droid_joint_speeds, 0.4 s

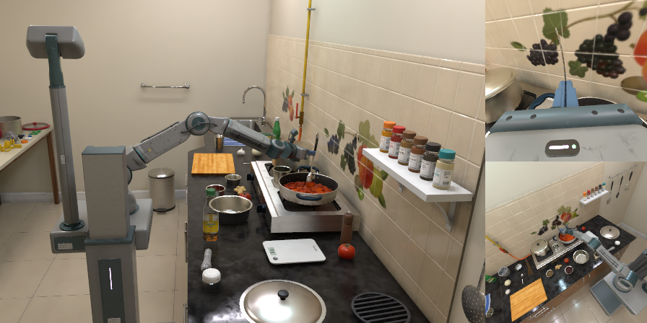R joints 75 56 -18 61 127 28 61, 221 -860 303, 40 -89 -21, -91 -41 -1, 1. Torso joints 581. Base. Camera -1566 -271 861, 94 -14 -31, -14 -99 3

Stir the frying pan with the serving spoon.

[0.36, 0.14, 0.05, -0.30, -0.46, 0.19, 0.38, 1.00, 0.000, 0.000, 0.000, 0.000]
